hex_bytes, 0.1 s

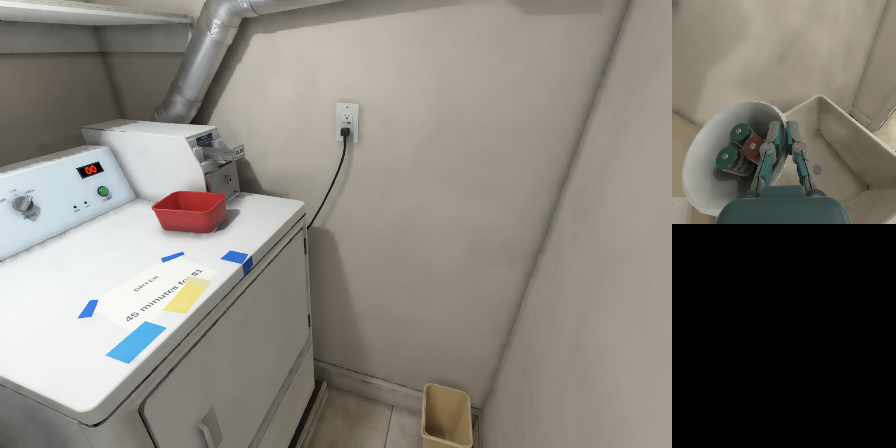R 460 220 -353, 70 36 -62, -70 20 -68, 5. Base. Head 84 29. Camera 1510, 0 48 88, 100 0 0

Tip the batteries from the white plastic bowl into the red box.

802804807800800800FFF7D080C844800800
